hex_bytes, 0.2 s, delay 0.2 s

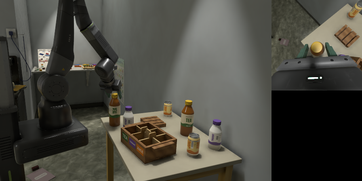R -114 346 1189, 17 80 58, 96 0 -28, 59. Base. Camera 525, 1 25 97, 100 -2 0

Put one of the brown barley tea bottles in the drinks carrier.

8007FB801800800800D2F800800800
